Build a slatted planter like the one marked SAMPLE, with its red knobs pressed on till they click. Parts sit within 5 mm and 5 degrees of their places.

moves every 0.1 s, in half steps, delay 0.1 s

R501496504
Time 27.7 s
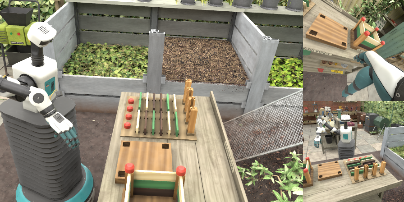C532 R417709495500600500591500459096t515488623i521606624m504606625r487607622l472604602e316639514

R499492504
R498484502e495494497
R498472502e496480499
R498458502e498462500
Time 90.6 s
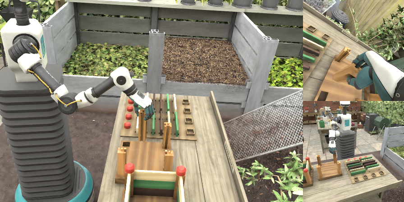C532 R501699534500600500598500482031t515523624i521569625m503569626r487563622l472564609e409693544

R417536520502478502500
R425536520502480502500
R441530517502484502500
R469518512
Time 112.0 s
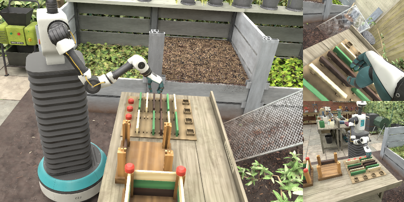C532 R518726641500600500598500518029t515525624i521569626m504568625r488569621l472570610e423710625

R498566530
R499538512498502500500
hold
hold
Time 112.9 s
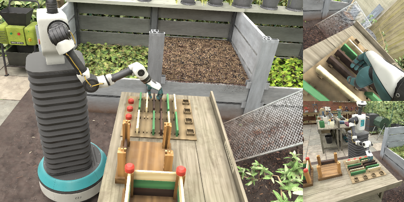C532 R519741647500600500599500515026t515526624i521567626m504567625r488568621l472569610e418712633

R498546502t500504500i500494500m500495500r500496500l500494500
R498536502t500504500i500494500m500495500r500496500l500494500
R496518502t500504500i500494500m500495500r500496500l500494500
Rt500505500i499497500m500495500r500496500l500494499
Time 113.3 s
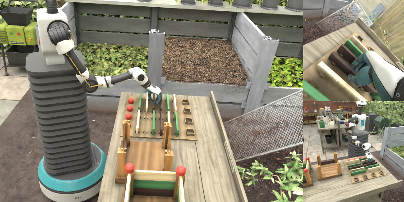C532 R519750647500600500599501515013t515532624i522559626m504560625r488563621l472561610e417713633

Rt500499500i499499499m500495500r500496500l501494499
Rt500499500m500495500r500496500
Rt500505498i500494498m500500499r500491500l500497500
Rt501512497i500493499m500500499
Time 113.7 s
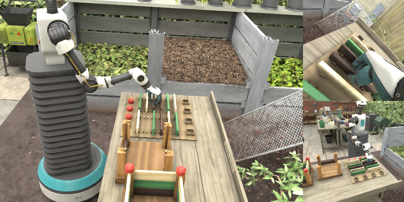C532 R519750647500600500599500515010t515532625i521559626m504555626r488558621l473554609e417713633

Rt501517495i500491498m500499498
Rm501497498r500499499
Rt501514496i499490497r500498499
Rm500497499
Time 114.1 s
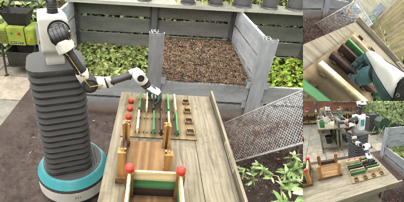C532 R519750647500600500599500515008t516534624i521558626m504556625r488553622l472552609e417713633

R498498502
R498480502
R498450502
R500414500
R498390500
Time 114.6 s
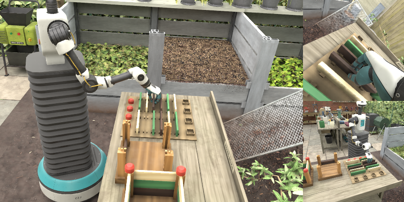C532 R518747647500600500599500515008t516534625i521558627m504556625r487552622l472552609e417713633

R496386483500508500500
R493396455500518500500
R491418426500530500500
R489438408500538500500
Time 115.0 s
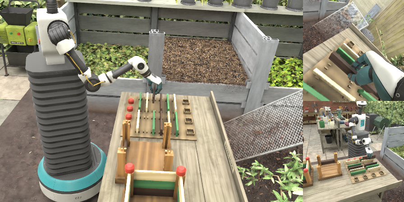C532 R518727644500600500600500510008t516534625i521558627m504556625r487552622l472552609e422710630

R487452404500540500500t500514495i500490496r501497499
R488456402500542500500
R489454404500542500500
R488454402500542500500
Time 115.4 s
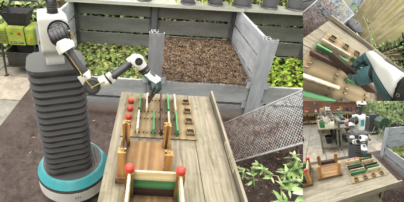C532 R516717625500600500599500483007t516534624i521558626m504556625r488552622l472552609e424708616

R488454400498542500500
R488456400498542500500
R488456402500542500500
R488456402500540500500
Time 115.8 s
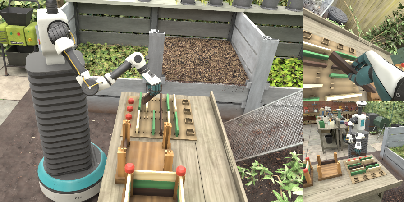C532 R515709605500600500590500456007t516534624i522557626m504556625r488552622l472552609e425701601

R488454402500542500500
R488456402500542502500
R488458402500542502500
R488464400498542500500
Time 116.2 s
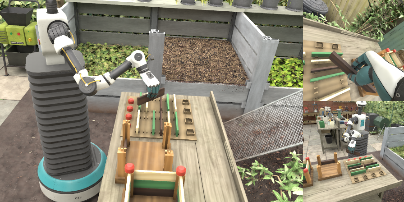C532 R513701586500600501574500433007t516534624i522557626m504556625r488552622l472552609e425692587

R490470402498540500500
R488476402498542500500t499514496i499491497m501498500r500496498
R487482404500542500500
R488488402498542500500
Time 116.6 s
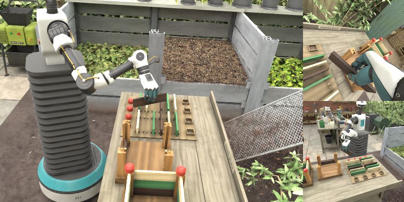C532 R511696566500600500553500415008t515534624i522558626m504556625r488552622l472552609e425682578

R488494402498540500500
R490496402498540500500
R490510416500536500500
R493532445500524500500
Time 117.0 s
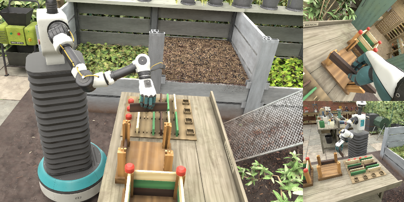C532 R509695546500600500527500404008t515534625i521558626m504556626r487552622l472552609e427677575

R493540473498514500500
R495524491
hold
R498496504
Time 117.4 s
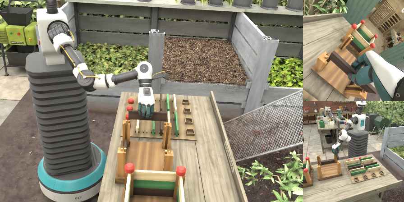C532 R508701538500600500515500401008t515534625i521558626m504556626r487552622l472552609e428677576

hold
hold
hold
R498498500508500501500
R498502498512498499500
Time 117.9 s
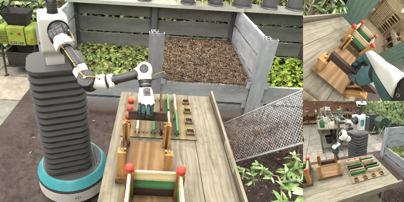C532 R509701538500600500515500401008t515534625i521558626m504556626r487552622l472552609e428677576

R498506496510498499500
R496514500
R498514502
R498514504
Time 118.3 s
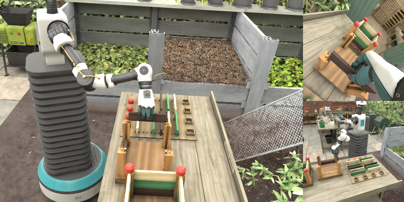C532 R509703537500600506516506401008t515534625i521558626m504556626r487552622l472552609e427676575

R498516502
R496518502
R496518502
R498516502
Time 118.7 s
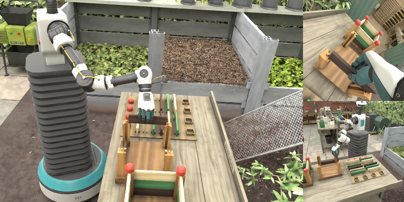C532 R509707537500600506516506401008t515534625i521558626m504556626r487552622l472552609e427678576

hold
hold
hold
R498522502m500498499r501495498
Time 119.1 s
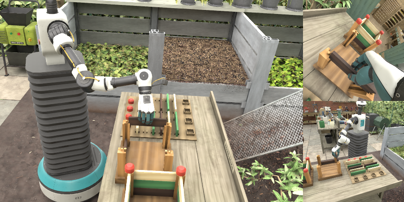C532 R509710537500600506516506401008t515534625i521558626m504556626r487552622l472552609e426679576

R496550502
R496578503
R498586502
R498592502
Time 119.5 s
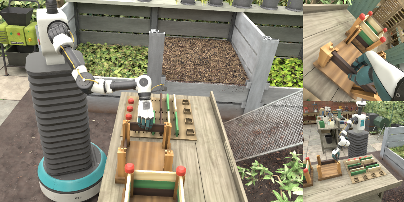C532 R509721537500600506516506401008t515534625i521558626m504555625r488551622l472552609e426682578

R498588504
R496576503
R498558502
R498540502
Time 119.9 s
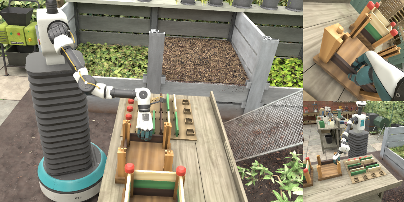C532 R509738537500600506516506401008t515534625i521558626m504555625r488551622l472552609e426688584

R498526504
R498510502
hold
hold
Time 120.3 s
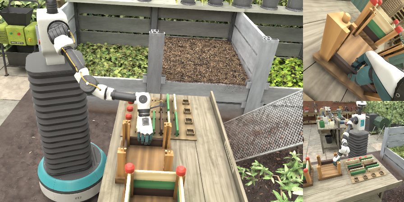C532 R509743537500600506516506401008t515534625i521558626m504555625r488551622l472552609e427690586

Rt499510497i499493498r501497498
Rt500503499i500498499m500499499r500499499
Rt500499500i500501500m500501500r500501500l500501500
Rt500497500i500503500m500504500r500503500l500504500
Rt500495500i500505500m500506500r500505500l500506500
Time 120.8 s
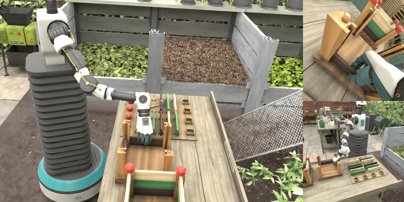C532 R509743537500600506516506401010t516532625i521559626m504556625r488552622l472553609e427689586

R498498504t500490499i500512499m500512500r500512500l500513500
Rt500494499i500509499r500509500
Ri500505499m500506500r500510500l500511500
Rt500501500r500507500
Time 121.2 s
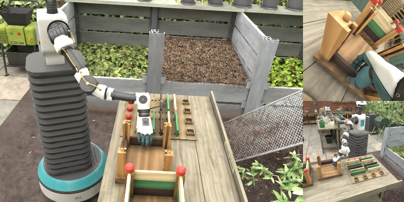C532 R509743537500600506516506401029t515524624i521569625m504568625r488563621l472566609e427690587

Ri500499500
R496490502
R498462502
R498428504
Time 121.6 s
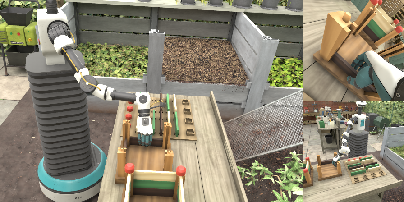C532 R509743537500600506516506401028t515525624i521568625m504568625r488569621l472570609e427690586

R501398512500496500500
R502396531500488500500
R509424561500476500500
R514462588500464498500
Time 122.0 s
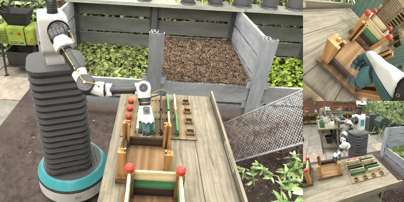C532 R510725541500600505521505402028t515525624i521568625m504568625r488569621l472570609e425686581

R518490605500458500500
R519496607498456498500
R521498609498456498500
R521498607500456498500
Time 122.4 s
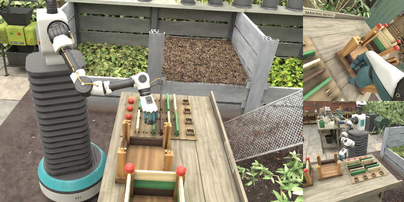C532 R513723560500600504546504412028t515525624i521568625m504568625r488569621l472570609e422689581

R521498607500456500500
R520498605500458500500
R519502607498458498500
R519506607500458498500
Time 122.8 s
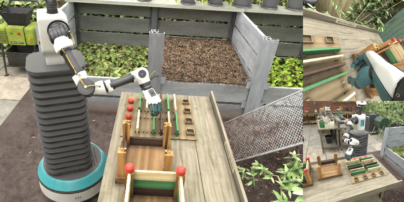C532 R517723581499600504570504429028t515525624i521568625m504568625r488569621l472570609e422696590

R519510607500456498500
R520512605500456498500
R520514605498458498500
R518518605498458498500
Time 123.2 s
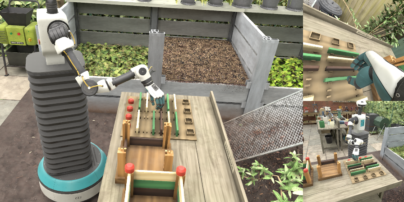C532 R521726601499600503588502452028t515525624i521568625m504568625r488569621l472570609e424703602

R519520607498458498500
R517522607498456500500
R518522605500458500500
R518522605500456498500
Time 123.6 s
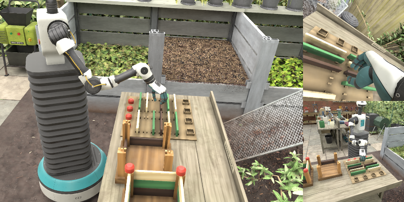C532 R525730622499600501598501479028t515525624i521568625m504568625r488569621l472570609e426706617

R520522605500458498500
R518524601498458498500
R514530584500466498500
R507538557500476498500
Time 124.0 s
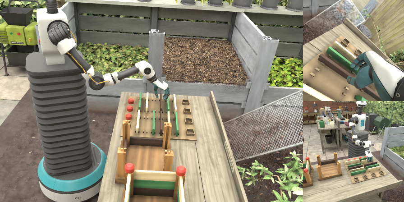C532 R529736642499600500600501508028t515525624i521568625m504568625r488569621l472570609e428707630

R502526531
hold
hold
R496498500500500500500
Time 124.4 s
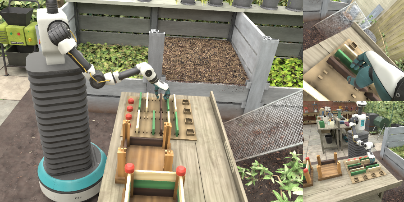C532 R530740647500600500599500515028t515525624i521568625m504568625r488569621l472570609e428706635

hold
R498508502t500505500i500496500m500495500r500495500l501495500
R500526502
R498542502i500496500m500495500r500495500l500495500
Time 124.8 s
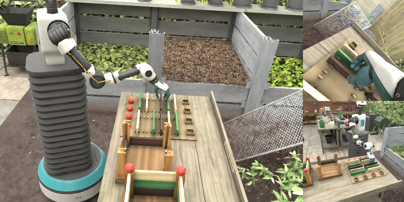C532 R530742647500600500599500515023t515528624i521566625m504566625r488567621l472568609e428706635

R498548500t500504500i500496500m500495500r500495500l500495500
R498536500i500496500m500495500r500495500l500495500
R498516502t499503500i500496500m500495500r500495500l500495500
Rt499504500i500495500m500495500r500495500l500495500
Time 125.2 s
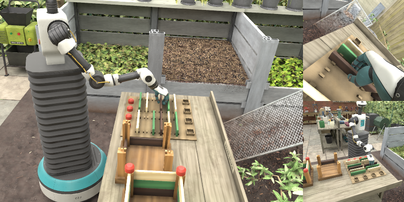C532 R530750647500600500599500515013t516532624i521561625m504559625r488560622l472561609e427707635

Ri500495500m500495500r500495500l500495500
Rt500499500i500501500m500495500r500495500l500495500
Rt501505498i500498499m500500499l500497500
Rt501511497i500496499m500500499
